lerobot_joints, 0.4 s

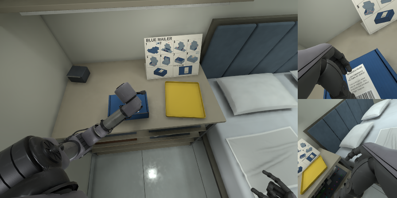R joints 8 30 103 74 -60 38, 541 -245 972, 3 91 -41, 98 -11 -17, 57, tips 15 -3 124, 25 95 126, 5 43 74, -11 40 66, -27 37 60. L joints -1 23 120 -10 -103 66, 405 446 941, 2 -3 -100, -42 -91 2, 55, tips 8 11 122, 21 -57 121, 5 -59 121, -11 -40 64, -27 -37 57. Torso joints 489. Base. Head 49 57. Camera 206 52 1589, 36 41 -84, 75 -66 0
{"right_j1.pos": 8.0, "right_j2.pos": 29.7, "right_j3.pos": 103.3, "right_j4.pos": 73.8, "right_j5.pos": -59.9, "right_j6.pos": 38.0, "right_grip.pos": 59, "right_thumb_x.pos": 14.8, "right_thumb_y.pos": -2.7, "right_thumb_z.pos": 124.2, "right_index_x.pos": 24.9, "right_index_y.pos": 94.9, "right_index_z.pos": 125.7, "right_middle_x.pos": 5.0, "right_middle_y.pos": 43.3, "right_middle_z.pos": 73.7, "right_ring_x.pos": -11.3, "right_ring_y.pos": 40.0, "right_ring_z.pos": 65.8, "right_little_x.pos": -27.0, "right_little_y.pos": 37.3, "right_little_z.pos": 59.6, "left_j1.pos": -1.3, "left_j2.pos": 23.4, "left_j3.pos": 119.8, "left_j4.pos": -9.7, "left_j5.pos": -102.8, "left_j6.pos": 66.0, "left_grip.pos": 57, "left_thumb_x.pos": 7.8, "left_thumb_y.pos": 11.4, "left_thumb_z.pos": 122.1, "left_index_x.pos": 21.5, "left_index_y.pos": -57.3, "left_index_z.pos": 120.9, "left_middle_x.pos": 5.0, "left_middle_y.pos": -59.4, "left_middle_z.pos": 121.1, "left_ring_x.pos": -11.4, "left_ring_y.pos": -40.2, "left_ring_z.pos": 63.6, "left_little_x.pos": -27.1, "left_little_y.pos": -37.4, "left_little_z.pos": 56.9, "t1.pos": 488.7, "forward.pos": 0.0, "left.pos": 0.0, "turn_left.pos": 0.0, "pan.pos": 48.6, "tilt.pos": 57.2}

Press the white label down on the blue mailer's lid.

{"right_j1.pos": 7.9, "right_j2.pos": 29.7, "right_j3.pos": 103.2, "right_j4.pos": 73.9, "right_j5.pos": -59.9, "right_j6.pos": 38.0, "right_grip.pos": 59, "right_thumb_x.pos": 14.9, "right_thumb_y.pos": -3.3, "right_thumb_z.pos": 124.2, "right_index_x.pos": 24.7, "right_index_y.pos": 94.4, "right_index_z.pos": 125.6, "right_middle_x.pos": 5.0, "right_middle_y.pos": 43.3, "right_middle_z.pos": 73.8, "right_ring_x.pos": -11.3, "right_ring_y.pos": 40.0, "right_ring_z.pos": 65.9, "right_little_x.pos": -27.0, "right_little_y.pos": 37.3, "right_little_z.pos": 59.4, "left_j1.pos": 0.5, "left_j2.pos": 30.7, "left_j3.pos": 123.8, "left_j4.pos": -2.3, "left_j5.pos": -109.7, "left_j6.pos": 69.8, "left_grip.pos": 57, "left_thumb_x.pos": 7.7, "left_thumb_y.pos": 12.4, "left_thumb_z.pos": 122.3, "left_index_x.pos": 21.5, "left_index_y.pos": -56.4, "left_index_z.pos": 121.3, "left_middle_x.pos": 5.0, "left_middle_y.pos": -59.3, "left_middle_z.pos": 121.6, "left_ring_x.pos": -11.3, "left_ring_y.pos": -40.2, "left_ring_z.pos": 63.1, "left_little_x.pos": -27.0, "left_little_y.pos": -37.4, "left_little_z.pos": 56.4, "t1.pos": 488.7, "forward.pos": 0.0, "left.pos": 0.0, "turn_left.pos": 0.0, "pan.pos": 48.5, "tilt.pos": 57.3}
